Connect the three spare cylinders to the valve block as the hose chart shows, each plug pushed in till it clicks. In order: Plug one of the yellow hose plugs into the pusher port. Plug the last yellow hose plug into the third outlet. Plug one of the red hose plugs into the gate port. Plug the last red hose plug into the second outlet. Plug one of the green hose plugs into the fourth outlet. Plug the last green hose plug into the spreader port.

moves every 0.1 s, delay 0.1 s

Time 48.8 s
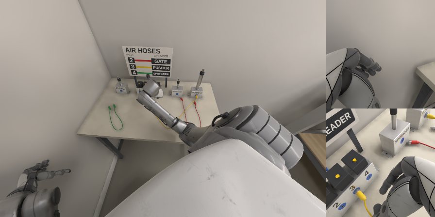C551 R479644405445573541582538544011t517532622i518570624m507547580r489544572e541638317 L376640281512582556598500480104t509510633i525388635m507387635r489387631e432643180 E462551

R506494440515449487500e573498473
R505493437514453488500e566493474
R504493440511460491500e555490478
R503494451508470495500e541490483
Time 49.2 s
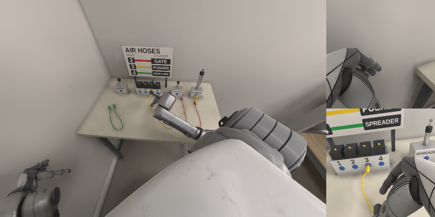C551 R481642384440578516540512591011t517532622i518570624m507547580r489544572e571638306 L375640281512582556598500479104t509510633i525388635m506387635r489387631e431643180 E462551

R502496469505481498500e526492489
R501498486502491499500
hold
R500499499
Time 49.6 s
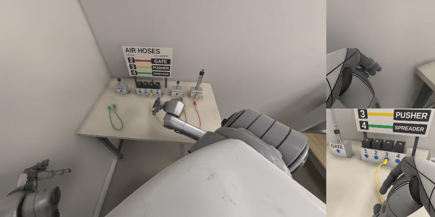C550 R483640366443582502503499600011t517532622i518570624m507547580r489544572e583635302 L375640282512582556598500480104t509510633i525388635m506387635r489387631e431643181 E462551

hold
hold
B500499498
B499498492
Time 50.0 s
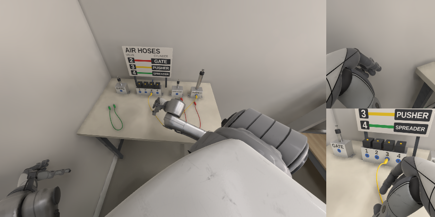C550 R483640366443582502503500600011t517532622i518570624m507547580r489544572e583634302 L375640281512582556598500480104t509510633i525388635m506387635r489387631e431643181 E462551

B498496483
B498494475
B497493468
B496491461
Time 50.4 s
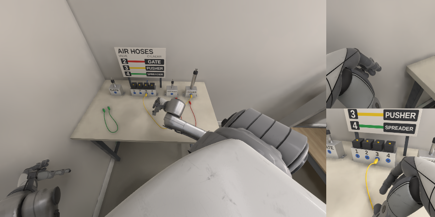C550 R483640366443582502503500600011t517532622i518570624m507547580r489544572e582634302 L376640281512582556598500480104t509510633i525388635m506387635r489387631e432643180 E462551

B495489455
B494488448
B494487442
B493486436
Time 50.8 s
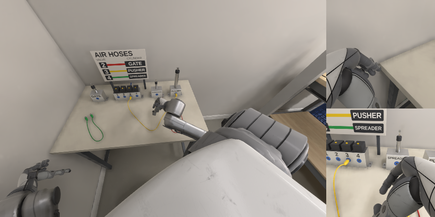C551 R483640366443582502503500600011t517532622i518570624m507547580r489544572e583634301 L376640281512582556598500480104t509510633i525388635m506387635r489387631e432643180 E462551

B493484431
B492483427
B492483425
B491482421
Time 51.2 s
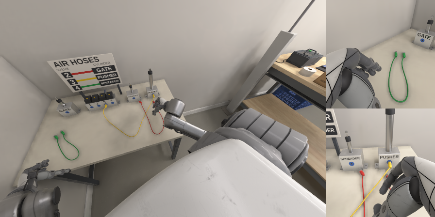C551 R483640365443582502503500600011t517532622i518570624m507547580r489544572e580634303 L376640281512582556598500480104t509510633i525388635m507387635r489387631e432643178 E462551

B491482418
B491481417
B491481417
B490481416
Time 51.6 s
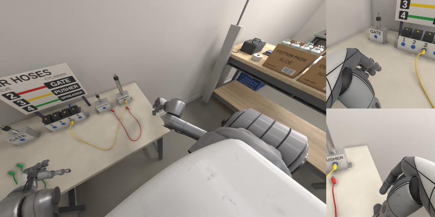C550 R483640366443582502503500600011t517532622i518570624m507547580r489544572e580634303 L376640281512582556598500480104t509510633i525388635m506387635r489387631e432643178 E462551

B490481416
B491482418
B491482421
B492483423
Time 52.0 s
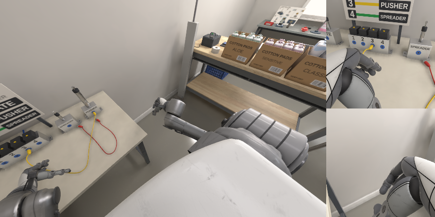C551 R483640365443582502503500600011t517532622i518570624m507547580r489544572e579634303 L375640281512582556598500480104t509510633i525388635m507387635r489387631e431643178 E462551

B492484427
B492484431
B493485436
B494487441
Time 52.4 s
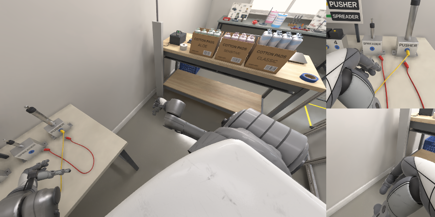C551 R483640366443582502503500600011t517532622i518570624m507547580r489544572e583634301 L375640281512582556598500480104t509510633i525388635m507387635r489387631e431643180 E462551

B495488447
B495489453
B496491460
B497492467
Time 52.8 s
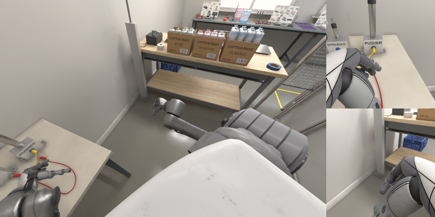C551 R483640366443582502503500600011t517532622i518570624m507547580r489544572e581634302 L375640281512582556598500480104t509510633i525388635m507387635r489387631e431643179 E462551

B497494474
B498496482
B499498490
hold
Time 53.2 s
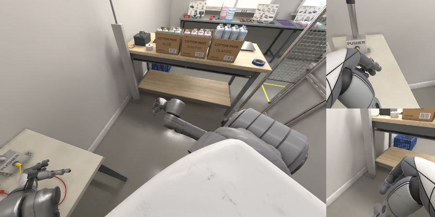C550 R482640366443582502503500600011t517532622i518570624m507547580r489544572e582634302 L375640281512582556598500480104t509510633i525388635m507387635r489387631e431643180 E462551

hold
hold
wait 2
E504500
E518499
